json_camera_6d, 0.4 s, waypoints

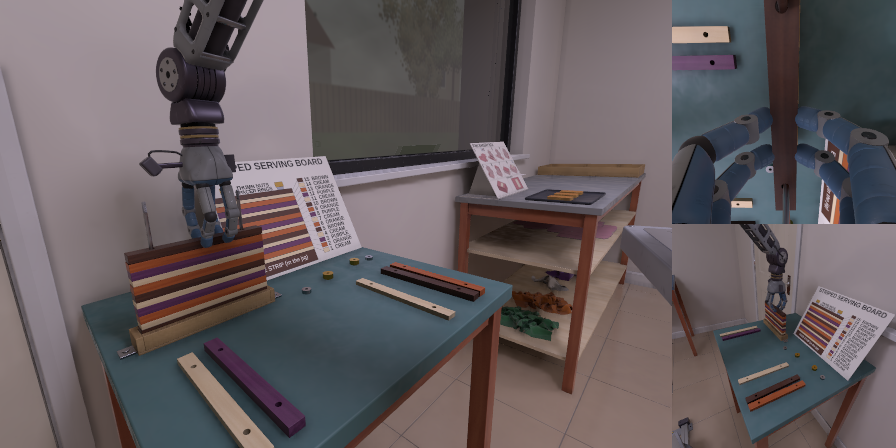R -211 20 565, 5 97 22, -69 -13 71, 16, tips 19 -15 146, 18 16 146, -18 16 146, -18 -16 146. Base. Camera 1132, -4 -97 -23
{"arm": {"position": [-0.211, 0.020, 0.565], "rotation": [-0.721, 0.187, -0.667, -0.691, -0.130, 0.711], "gripper": 0.016, "thumb": [0.019, -0.015, 0.146], "index": [0.018, 0.016, 0.146], "middle": [-0.018, 0.016, 0.146], "ring": [-0.018, -0.016, 0.146]}, "base": [0.000, 0.000, 0.000]}

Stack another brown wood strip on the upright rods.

{"arm": {"position": [-0.211, 0.022, 0.565], "rotation": [-0.721, 0.186, -0.667, -0.691, -0.131, 0.711], "gripper": 0.018, "thumb": [0.019, -0.017, 0.146], "index": [0.018, 0.017, 0.146], "middle": [-0.018, 0.017, 0.146], "ring": [-0.018, -0.017, 0.146]}, "base": [0.000, 0.000, 0.000]}
